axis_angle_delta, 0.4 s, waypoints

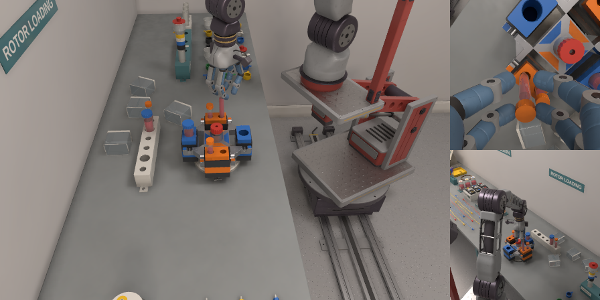R 749 77 212, 0 1 -100, 94 33 1, 16, tips 18 -16 146, 18 16 146, -18 16 147, -18 -16 146. Base. Camera 1157 858 785, -34 -65 -68, -89 46 0

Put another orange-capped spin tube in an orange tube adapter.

position: 0.0 0.0 -4.4; rotation: -0.65 0.26 0.72 0.7; gripper: 1.7; thumb: 0.0 0.0 0.0; index: 0.0 0.0 0.0; middle: 0.0 -0.7 -0.3; ring: 0.0 0.6 -0.2
base: 0.0 0.1 0.0
